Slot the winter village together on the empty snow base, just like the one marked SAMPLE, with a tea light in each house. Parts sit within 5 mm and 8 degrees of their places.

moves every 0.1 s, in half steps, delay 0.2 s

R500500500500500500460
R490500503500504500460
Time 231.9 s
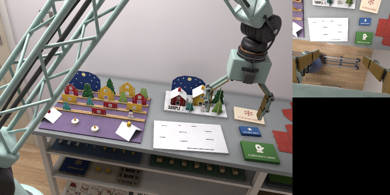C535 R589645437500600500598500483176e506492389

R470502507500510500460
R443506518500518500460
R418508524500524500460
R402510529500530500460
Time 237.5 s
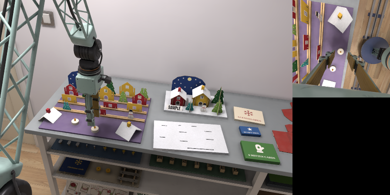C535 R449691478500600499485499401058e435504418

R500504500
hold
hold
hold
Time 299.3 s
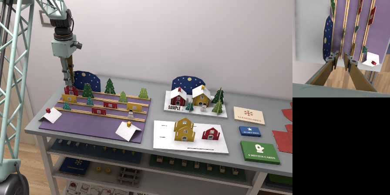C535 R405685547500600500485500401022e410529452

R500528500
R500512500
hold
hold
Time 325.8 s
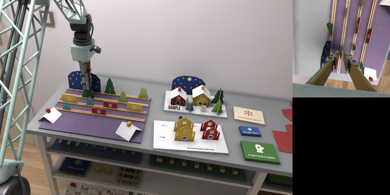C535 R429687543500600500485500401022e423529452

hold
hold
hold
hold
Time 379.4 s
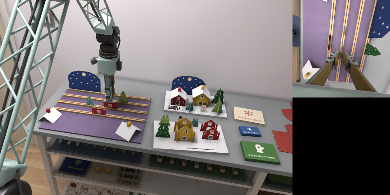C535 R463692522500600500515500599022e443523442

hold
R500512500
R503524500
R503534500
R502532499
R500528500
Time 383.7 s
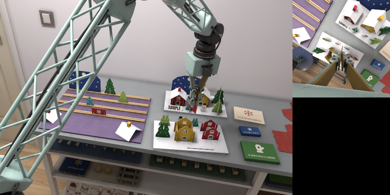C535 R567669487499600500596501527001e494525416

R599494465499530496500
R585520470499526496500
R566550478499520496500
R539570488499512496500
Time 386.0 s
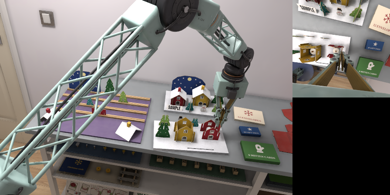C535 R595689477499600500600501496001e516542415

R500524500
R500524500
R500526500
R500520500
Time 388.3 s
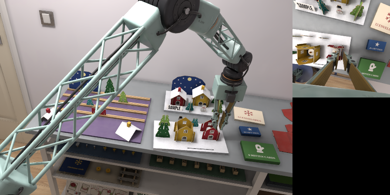C535 R595689477500600500600500496017e517543415

R436432516498482501500
R413464521498474501500
R396492521498470501500
R394506522498470501500
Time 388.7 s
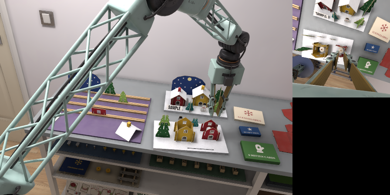C535 R585672479501600501600499506022e507532412

R394512522498470504500
R394514522498470504500
R394514522500470503500
R391512522500470503500
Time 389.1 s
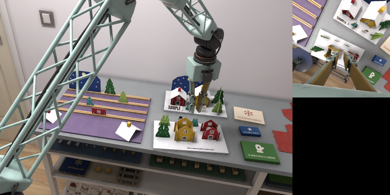C535 R563673484501600500596499528022e494524414

R393510521500470503500
R394512522500470503500
R394514522500468503500
R394514523499468506500
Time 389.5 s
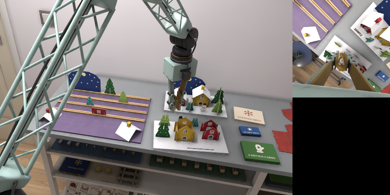C535 R540676488502600500587498549022e482518416

R394514523499470506500
R394512522500470503500
R394512523500470503500
R394512523501470504500
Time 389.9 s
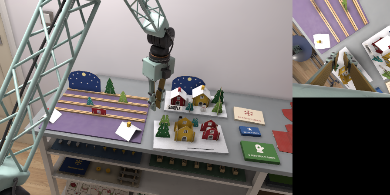C535 R518679493501600500574499567022e471515420

R395512524501470504500
R394512522500470503500
R394514523500470503500
R394514522501470504500
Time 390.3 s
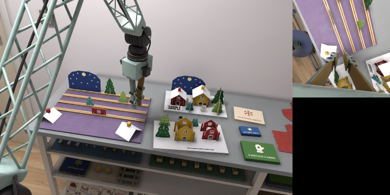C535 R493682499502600500555499584022e456512424

R394512522501470504500
R396512521501470504500
R395512524501470504500
R400512523501472504500
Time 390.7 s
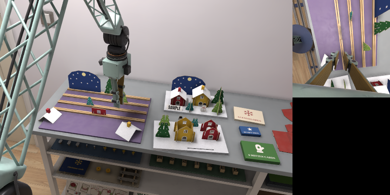C535 R473684502502600500537500593022e448512427

R413516518500476503500
R432522514500480503500
R462526509501488504500
R485526504
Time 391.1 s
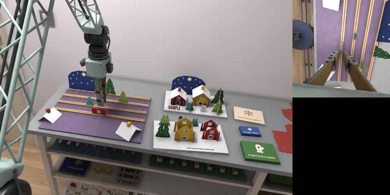C535 R453687507502600500519500598022e437513431

R500516500
hold
hold
hold
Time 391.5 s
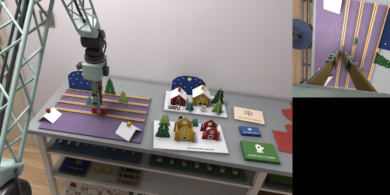C535 R450692508501600500515500599022e435515435

hold
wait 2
R498512501
R498524501
R498534501
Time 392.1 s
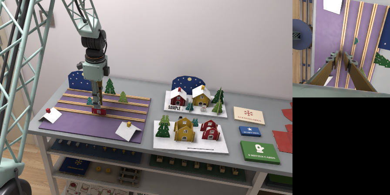C535 R450692508500600500515500599022e435515435

R499534498
R500530500
R500520500
R500510500
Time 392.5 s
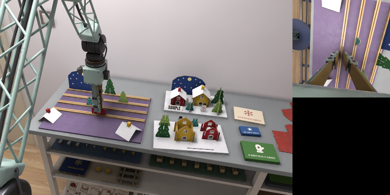C535 R450698508500600500515500599022e436518439

hold
hold
R500500500500500500478
R500500500
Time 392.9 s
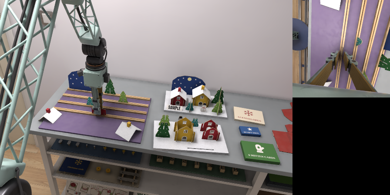C535 R450701508500600500515500599022e436520440

hold
hold
hold
hold
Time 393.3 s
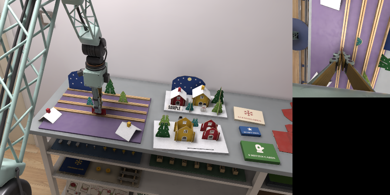C535 R450701508500600500515500599002e436520440

hold
hold
R501478502
R504456499
R520430497500506500500
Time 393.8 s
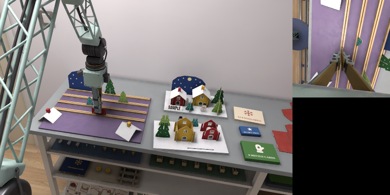C535 R450701508500600500515500599001e436520440

R538422491500512500500
R568434484500522500500
R594458479498530501500
R609476475498534501500
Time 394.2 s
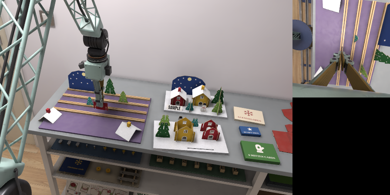C535 R454688507500600500519500598001e437513432

R611480474499536498500
R609482475499536496500
R610484477498536497500
R612484475498534497500
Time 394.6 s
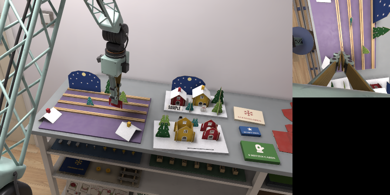C535 R475681502498600501542500591001e448511425

R612484475498534497500
R609484475499536496500
R609484475499536496500
R611484474499536496500
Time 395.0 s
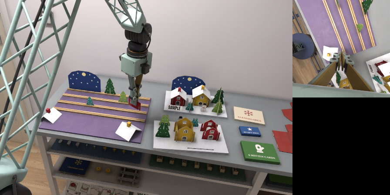C535 R501676496498600500566501575001e463511419

R612484475499534496500
R610484477499534496500
R611482474498536497500
R611484474498536497500
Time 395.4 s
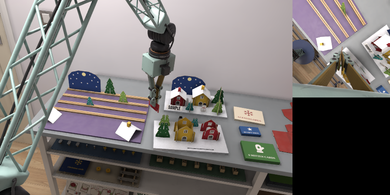C535 R521673491498600501582501558001e471513416

R610484477499534496500
R610484477499534496500
R612482475499536496500
R612486475500536497500
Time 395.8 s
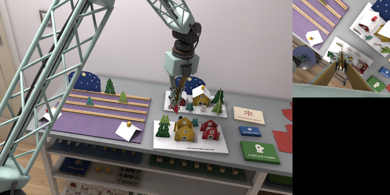C535 R545669486498600500594502535001e483517413

R609490475500534497500
R596520478499530496500
R578548484499524496500
R548570491499516496500
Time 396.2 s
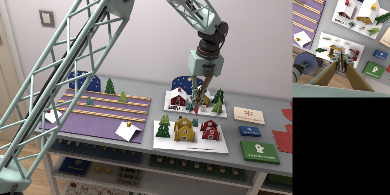C535 R568666481498600501600502509001e495522411

R525572496499508496500
R507560500
R500540500
R498518501
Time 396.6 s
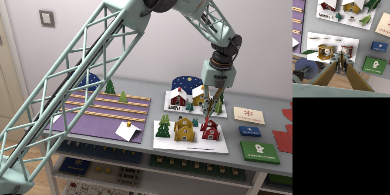C535 R580678478498600500600502496001e505531413

hold
hold
hold
hold
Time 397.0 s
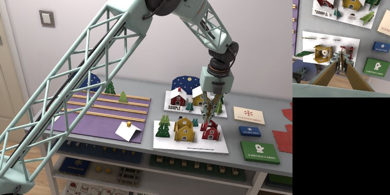C535 R580683478500600500600500496001e506533414

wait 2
R500504500
R502508499
R502512499
R500516500
R500524500
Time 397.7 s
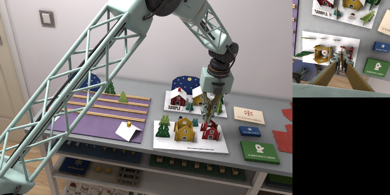C535 R580684478500600500600500496001e506533415

R500532500
R500536500
R500534500
R500528500
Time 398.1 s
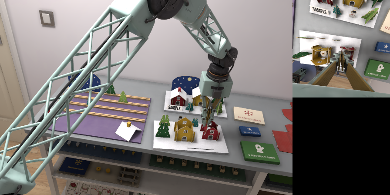C535 R580690478500600500600500496001e508535416

R500522500
R500524500
R500526500
R500522500
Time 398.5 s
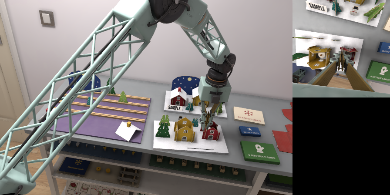C535 R580696478500600500600500496001e510538417

R500512500
hold
hold
hold
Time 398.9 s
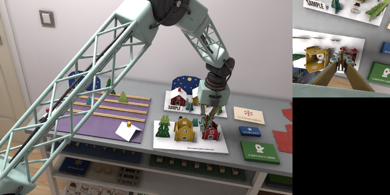C535 R580699478500600500600500496001e511540418

R500502500500502500511
hold
R500502500500500500500
hold
hold
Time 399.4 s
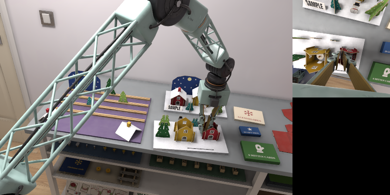C535 R580700478500600500600500496017e511540418

hold
R500480500
R500456500
R500426500
R497412502
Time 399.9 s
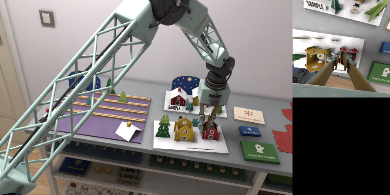C535 R580697478500600500600500496017e511539418

R480406513500494500500
R459416526498486501505
R434448542498476501500
R417478556498470501500
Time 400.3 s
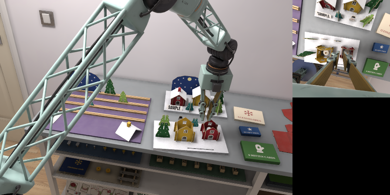C535 R577679480501600501600499499017e504531414

R405496560498468501500
R404498562498468501500
R403496561500468503500
R406496561500468503500
